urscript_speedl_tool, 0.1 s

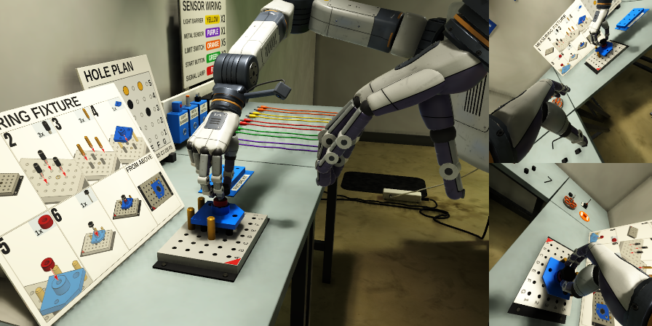R -45 314 765, 1 100 0, -42 0 -91, 28, tips 15 24 124, 24 66 125, 7 68 125, -10 41 57, -22 41 52. L 144 162 417, 0 100 0, 91 0 -43, 96, tips 15 12 123, 21 -106 124, 4 -106 125, -13 -107 122, -28 -104 102. Base. Camera 415, 0 33 94, 100 1 0

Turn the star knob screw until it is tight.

speedl(in_tool([0.007, -0.002, 0.000, 0.02, 0.02, 1.02]), a=5) # right
rq_move(219) # right
set_thumb([0.000, -0.011, 0.000]) # right
set_index([0.000, 0.009, 0.000]) # right
set_middle([-0.009, 0.011, 0.010]) # right
set_ring([0.000, 0.000, 0.000]) # right
set_little([0.000, 0.000, 0.000]) # right
speedl(in_tool([0.000, 0.000, 0.000, 0.00, 0.00, 0.00]), a=5) # left
rq_move(0) # left
set_thumb([0.000, 0.000, 0.000]) # left
set_index([0.000, 0.000, 0.000]) # left
set_middle([0.000, 0.000, 0.000]) # left
set_ring([0.000, 0.000, 0.000]) # left
set_little([0.000, 0.000, 0.000]) # left
set_base([0.000, 0.000, 0.00])
